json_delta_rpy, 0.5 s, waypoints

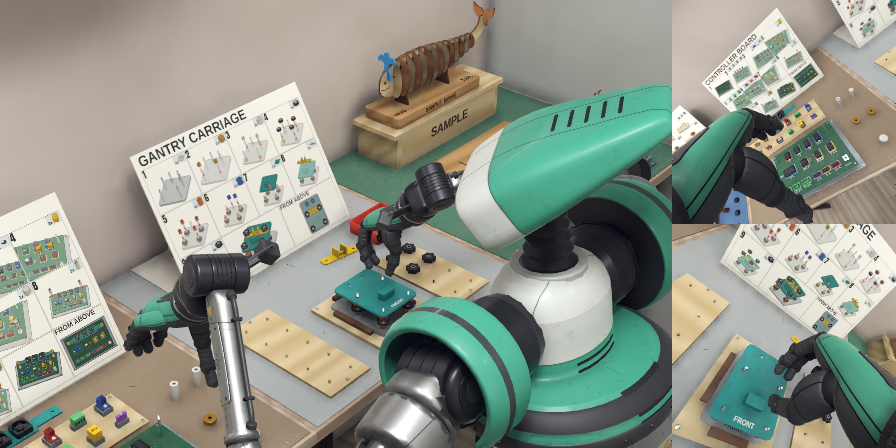R 474 -154 947, 0 0 -100, 100 -3 0, 25, tips 15 27 125, 24 66 125, 6 67 125, -10 40 66, -22 39 60. L 363 380 1116, 0 0 -100, -100 0 0, 96, tips 15 12 123, 21 -106 124, 4 -106 125, -13 -107 122, -28 -104 102. Base. Camera -591 1088 2065, 58 -61 -53, -73 -68 -1

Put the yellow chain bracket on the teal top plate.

{"right": {"position": {"x": 1.4, "y": -0.6, "z": 0.6}, "rotation": {"roll": 0.0, "pitch": -0.1, "yaw": 0.0}, "grip": 0.47, "thumb": {"thumb_x": 0.0, "thumb_y": -23.1, "thumb_z": 2.0}, "index": {"index_x": -4.0, "index_y": 25.6, "index_z": 2.3}, "middle": {"middle_x": -1.0, "middle_y": -19.2, "middle_z": -22.0}, "ring": {"ring_x": 0.0, "ring_y": 0.0, "ring_z": -0.2}, "little": {"little_x": 0.0, "little_y": 0.5, "little_z": -0.5}}, "base": {"forward": 0.0, "left": 0.1, "turn_left": 0.0}}
